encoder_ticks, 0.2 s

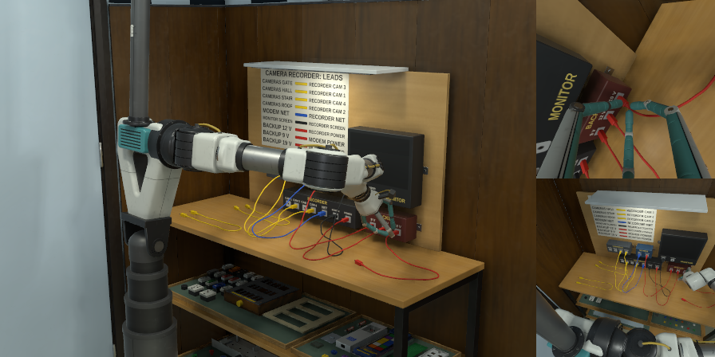R joints 87 79 -94 105 -123 42 42, 651 -406 70, 71 -1 -70, -70 1 -71, 16, tips 0 -13 199, 8 12 200, -8 13 199. Torso joints 303. Base. Camera -1026 -1635 717, 67 71 -23, 73 -68 -1
3041,2948,976,3242,643,2520,2530,16,0,-13,199,8,12,200,-8,13,199,303,0,0,2048

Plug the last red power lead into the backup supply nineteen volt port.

3043,3020,972,3259,774,2462,2337,15,0,-13,199,9,11,200,-9,12,199,303,0,0,2048
